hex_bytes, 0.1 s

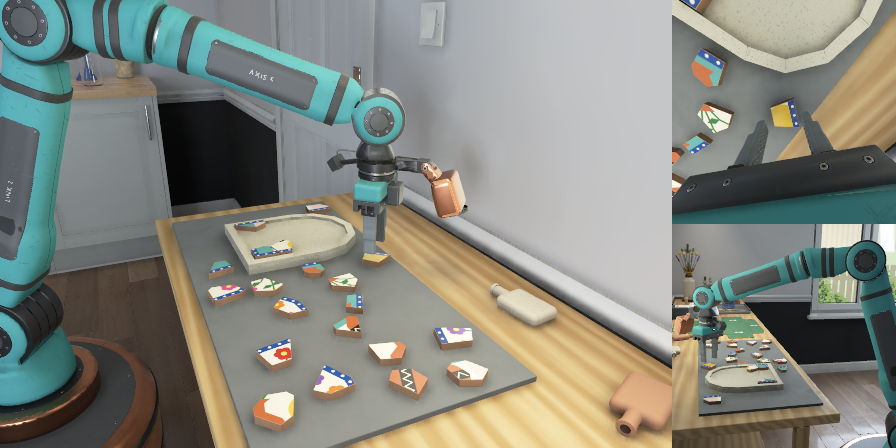R 69 372 836, 0 100 1, 37 -1 93, 47. Camera 1204, 0 38 93, 100 0 0

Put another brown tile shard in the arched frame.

7FD80385480080080091C
